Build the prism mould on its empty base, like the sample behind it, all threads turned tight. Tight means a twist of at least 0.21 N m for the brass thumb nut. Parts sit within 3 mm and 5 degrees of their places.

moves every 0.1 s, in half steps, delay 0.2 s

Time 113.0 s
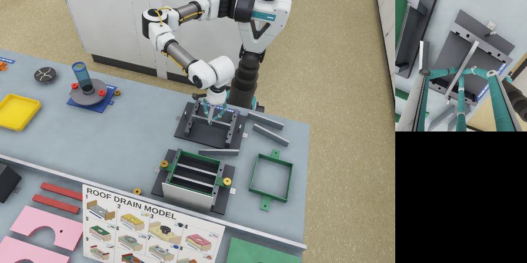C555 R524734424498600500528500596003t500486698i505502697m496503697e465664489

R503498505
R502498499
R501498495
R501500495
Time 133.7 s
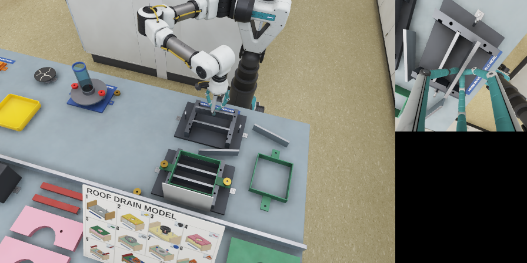C555 R527733436501600499527500596003t500488698i504505697m496505697e459665495

R503500505500500504500
R502498508
R503498510499500503500
R501498506
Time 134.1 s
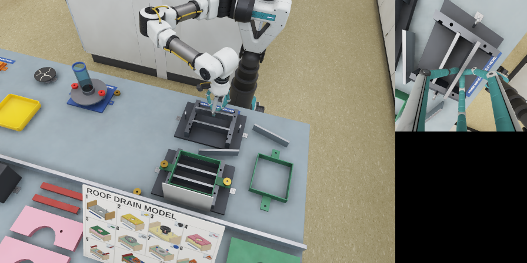C555 R527734435497600500527500596003t500488698i504505697m496505697e461664492

R501498502
R501500497501500502500
R500500496
R500502500499500498500
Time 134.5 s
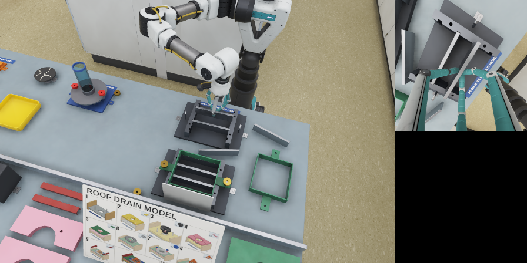C555 R527735436496600500527501596003t500488698i503505697m496505697e462664492

R502504503499500494500
hold
R502500503
hold
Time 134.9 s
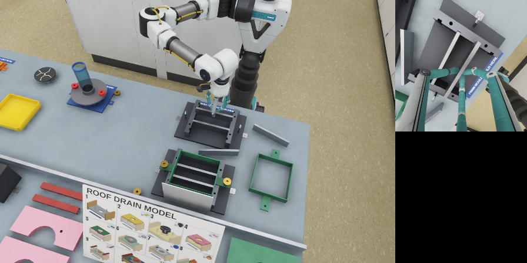C555 R527736435498600500527501596003t500488698i503505697m496505697e461665493

hold
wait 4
R502504503
R504514502
R504526502
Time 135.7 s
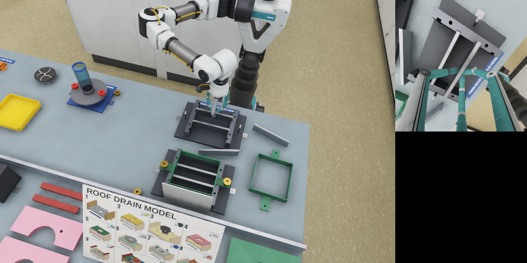C555 R527736435499600500527500596003t500488698i503505697m496505697e461666493

R504528502
R502524503
R504516502t500521491i477484487m523485487
R504506502t500507498i492495497m508495497
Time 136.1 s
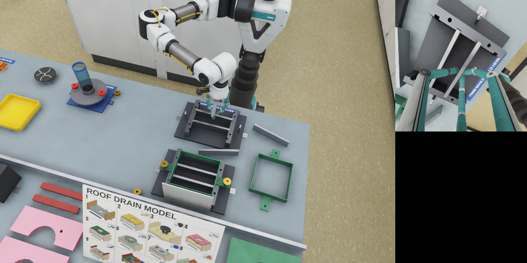C555 R528741435499600500527500596003t500488698i503505697m496505697e461668493

Rt500499500i501500500m499500500
Rt500499500i501501500m499501500
Rt500499500i501501500m498501500
Rt500499500i501501500m498501500
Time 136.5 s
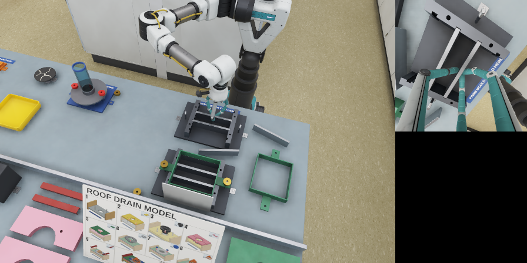C555 R528743436499600500527501596007t500486698i505506698m495506698e460669493

Rt500496500i505502500m494502500
Rt500493501i509503501m492503501
Rt500495501i509503501m492503501
Rt500499501m495502501
Rt500502500m497501501
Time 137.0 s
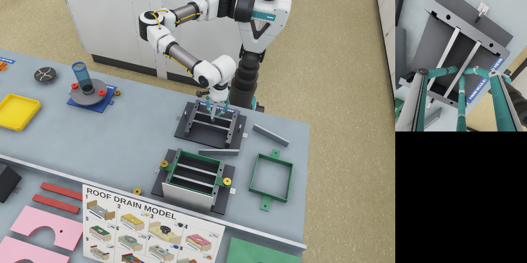C555 R528743436499600500527500596017t500481699i510508698m489508698e461669493

Ri502500501m498500501
hold
Ri501500500
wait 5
R503486501e496490505
R504472500
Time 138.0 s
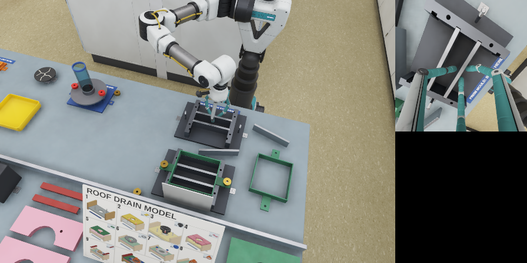C555 R528743436499600500527500596026t500481699i517510699m483510700e461669493

R517446497499502498500
R535430493500506500500t500497500i503502500m497502500
R570426484500510500500
R601438474500512500500t500497500
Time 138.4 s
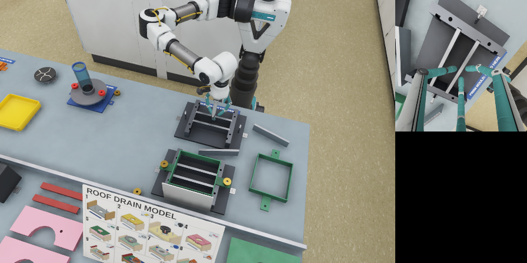C555 R529737435500600500528501596026t500481699i517510699m483510700e461667492

R626458466500516500500
R637478464500518500500
R642490463500518500500e605488427
R642496463499518498500e611488433
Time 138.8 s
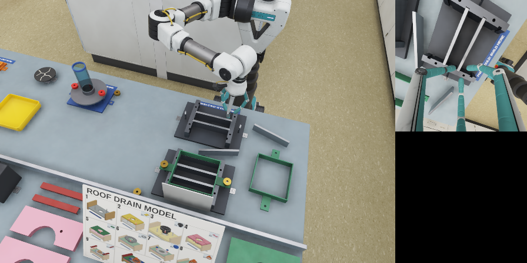C555 R546728430499600500535500594033t500477699i520512699m480512700e472661483

R640500464499518498500
R638504465499518498500
R629512466499518498500
R613520471498516501500
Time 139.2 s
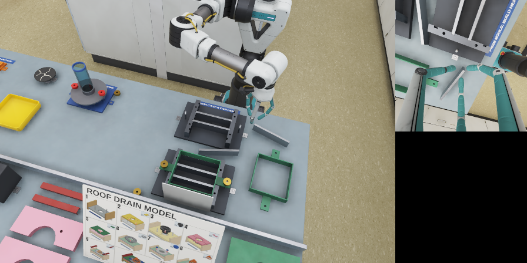C555 R571727423500600500546500589033t500477699i520512699m480512700e492658470

R584528480498512501500
R554532488
R527526495
R511518498
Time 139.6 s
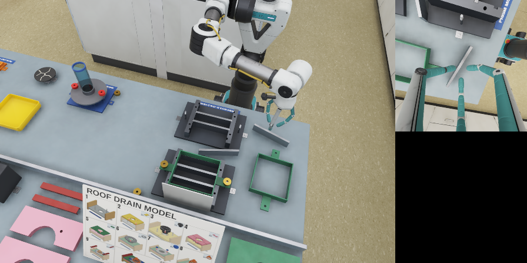C555 R590731418499600501553500585033t500477699i520512699m480512700e512660462

R503508501499500498500
hold
hold
hold
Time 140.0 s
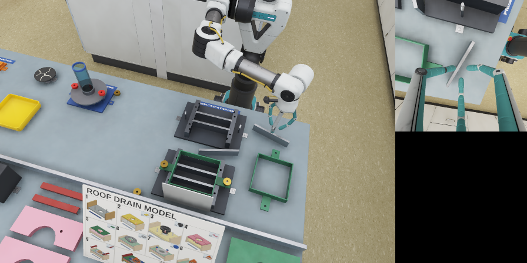C555 R592735418500600500554500584033t500477699i520512699m480512700e514662461

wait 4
R503506501
R503518501
R502534499
R501546497
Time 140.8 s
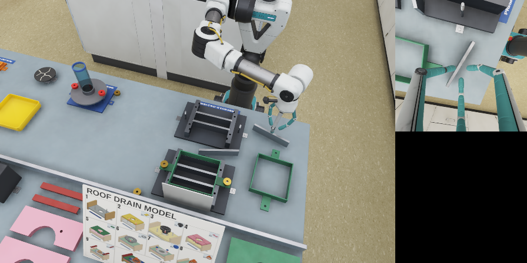C555 R592735418500600500554500584033t500477699i520512699m480512700e514662462

R501546497
R501538497
R501524497
R500514500
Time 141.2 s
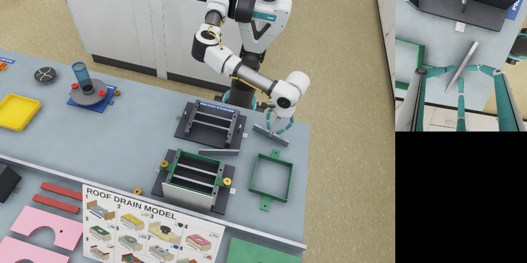C555 R591744417500600500554500584033t500477699i520512699m480512700e514667461

R501506502
hold
hold
Rt500504500i496498500m505497500
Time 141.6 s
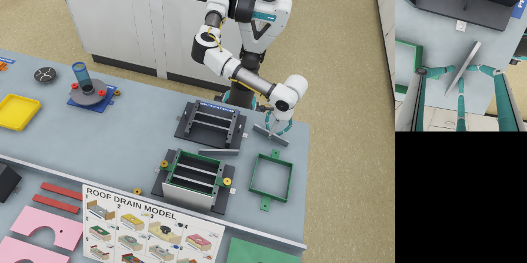C555 R591746417500600500554500584033t500477699i520512699m480512700e514668461

hold
Rt500504500i496498500
Rt500504500i496498500m504498500
Rt500504500i496498500
Rt500506498i493496497m508495497
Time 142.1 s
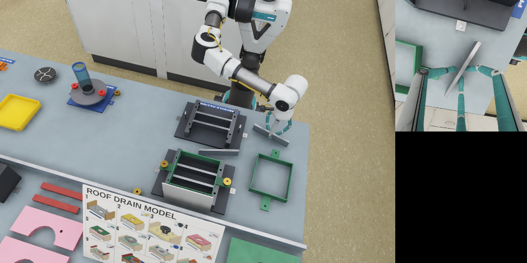C555 R591746417500600500554500584024t500481699i516510699m485509700e514668461

Rt500501500i499499500m501499500
Rt500505498i493496498m508495497
Rt500514495i484490494m517489493
Rt500523491i473484487m528483486
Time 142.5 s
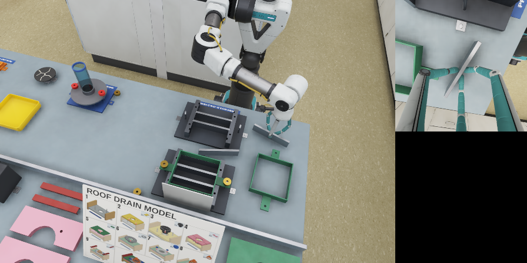C555 R591746417500600500554500584013t500486698i511507698m490507698e514668461

Rt500523491i478484488m522484488
Rt500524491m521484489
Ri480484489m520483489
hold
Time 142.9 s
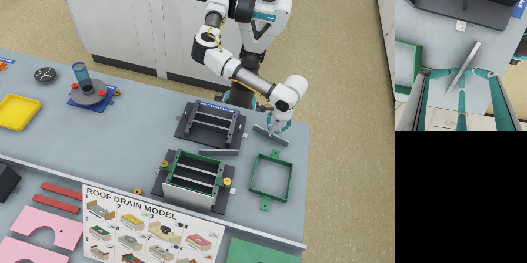C555 R591746417500600500554500584004t500488698i504505697m496505697e514668461

Ri481483489m520482488
hold
R501490502
R501480502t500523491i481482489m519481488
R496456505
R487426510500498500500
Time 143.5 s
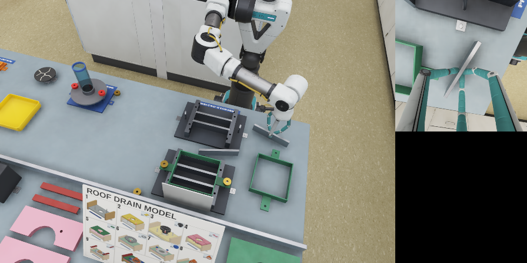C555 R591746417500600500554500584004t500488698i504505697m496505697e514668461

R466406521499494498500i482482489m518480489
R435406535499490498500
R405426551499488498500
R385454560499484498500
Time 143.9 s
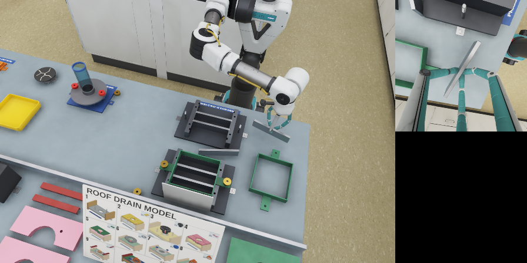C555 R587734419501600500552500585004t500487698i504504697m496504697e507661464

R376476566498482497500i483482490m517480489
R373488568500482496500
R371492569500482496500t500523491i478486488m523485487
R371496569501482497500
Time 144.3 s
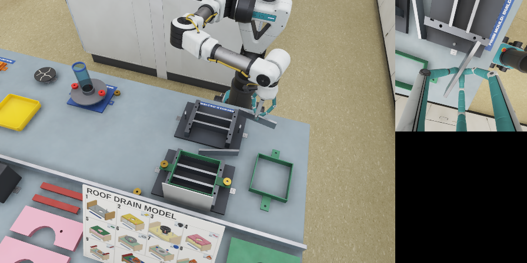C555 R570727427502600499545500589004t500487698i505504697m496504697e490659471

R379498566499482498500e389516595
R391498559499482498500e404512596
R411500549499486498500
R432504539500490500500
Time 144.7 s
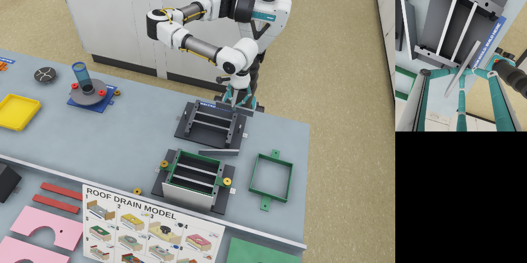C555 R546727439505600498535500594004t500488698i504505697m497505697e467662487

R457506526500494500500
R478506513
R492502507
R499498503501498502500
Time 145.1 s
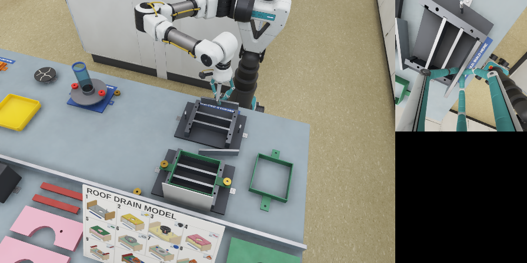C555 R532728446507600498528500596004t500488698i504505697m497505697e456664499

hold
hold
hold
hold
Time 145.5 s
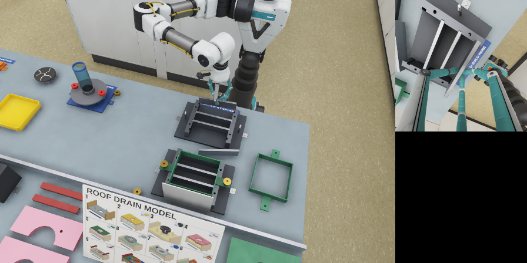C555 R531729447507600498527500596004t500488698i504505697m497505697e455665500

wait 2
R503502501498502501500t500527489i473482484m527481484
R503508501498504501500t500528488i472482483m528481482
R503512501
R503510501498502501500
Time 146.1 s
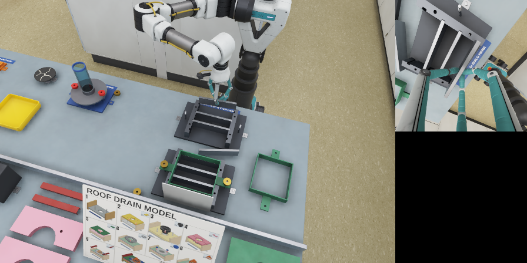C555 R531729447506600498527500596004t500488698i504505697m497505697e455665500

R503506505i472481483
R502502508
R503498510
R505496511
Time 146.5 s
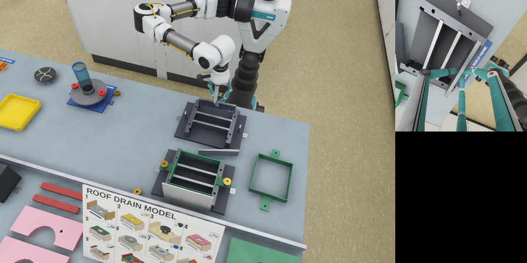C555 R531732447506600497528501596003t500488698i504505697m497505697e455666500

R504496507501500502500
R504498502501500506500
R502500499502500511500m528480483
R502500496504500514500
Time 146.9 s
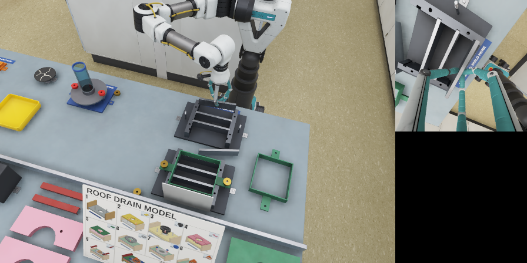C555 R531732448506600497528501596003t500488698i504505697m497505697e455666501

R501500495503500512500
R501500495503500510500
R502500499
R503500505500500504500
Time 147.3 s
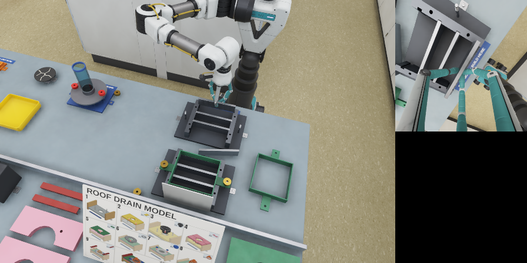C555 R531733448499600499528501596003t500488698i504505697m497505697e458665497

R502500508
R503498510500500504500
R503498505
R501498502
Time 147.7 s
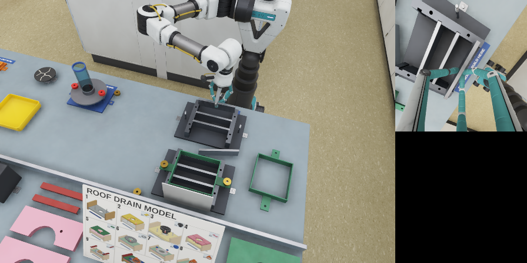C555 R531734448496600500528501596003t500488698i504505697m497505697e459664495

R501500497
R500500496
R500502500498500497500
R502504503498500492500
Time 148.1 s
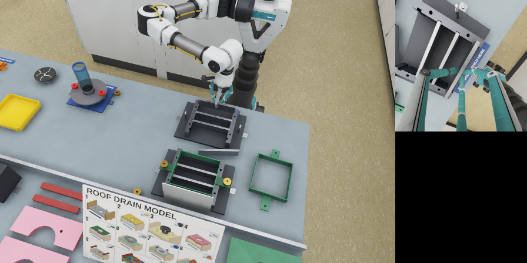C555 R531735448495600500528501596003t500488698i504505697m497505697e459664495

hold
R502500503
hold
hold
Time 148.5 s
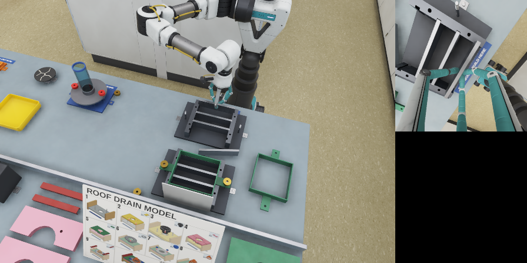C555 R531736448498600499528501596003t500488698i504505697m497505697e458666496

hold
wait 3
R504504502
R504514502
R504524502
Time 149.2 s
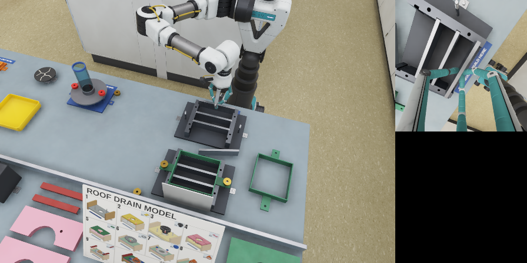C555 R531737448499600499528501596003t500488698i504505697m497505697e458666496

R504528502
R504522502
R504516502t500521492i478486488m522485488
R504506502t500507498i492495497m508495497
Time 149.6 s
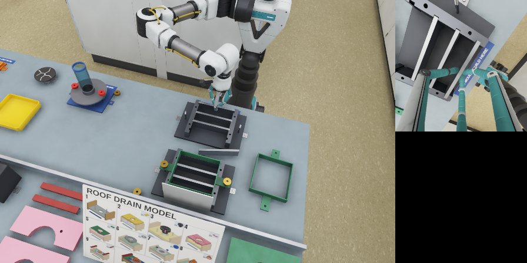C555 R531742448498600499528501596003t500488698i504505697m497505697e458669496

Rt500499500i501500500m499500500
Rt500499500i501501500m499501500
Rt500499500i501501500m498501500
Rt500499500i501501500
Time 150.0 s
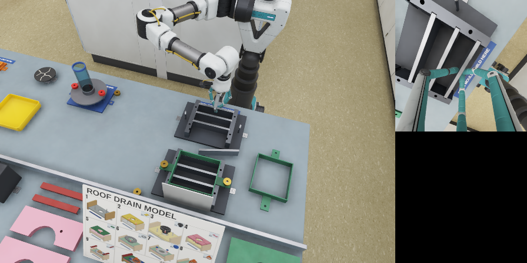C555 R531743448499600499528501596006t500486698i505505697m496505697e458669496

Rt500497500i503501500m497501500
hold
Ri504501500m497502500
Rt500499500i505502501m494502501
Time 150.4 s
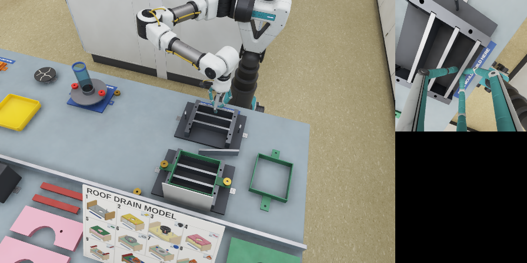C555 R531743448499600499528501596012t500483698i508507697m493507697e458669496

Rt500499501i506502502m493502502
Ri505502502m494501502
Rm496501501
Ri502500500
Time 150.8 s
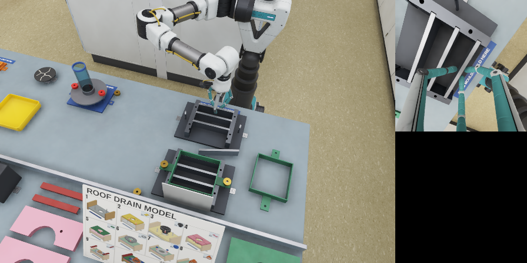C555 R531743448499600499528501596022t500481699i514509699m486509699e458669496

hold
Ri501500500
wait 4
R503484501
R503468501500496500500t500497500i503502500m497501500e499484503
R504444495500484500500t500496500e503472501
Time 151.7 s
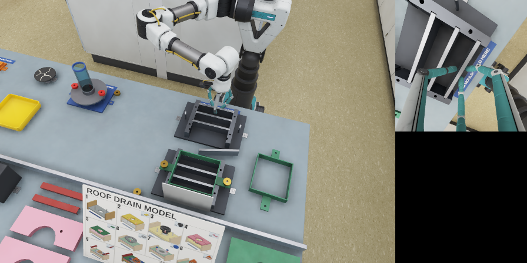C555 R531743448499600499528501596025t500481699i516509699m484510699e458669496

R505430490500466500500m497501500e504468500
R506432480500442500500
R508448474501420502500
R508472467501404502500
